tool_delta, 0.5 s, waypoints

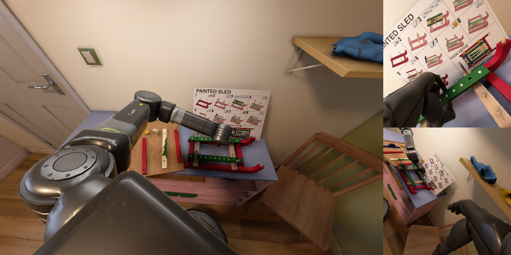R 599 249 90, 0 100 0, -35 0 94, 96, tips 15 -12 123, 21 106 124, 4 106 125, -13 107 122, -28 104 102. L 142 584 411, 1 100 0, -10 0 -100, 11, tips 18 -28 107, 18 -64 108, 6 -45 63, -10 -42 56, -22 -42 51. Base. Head 34 49. Camera 658, 0 75 66, 100 0 0

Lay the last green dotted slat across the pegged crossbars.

R500500499500500500500 L500498504500497503489t500494497i501506497m500501501r501501501l501501500 B500500500 E499500
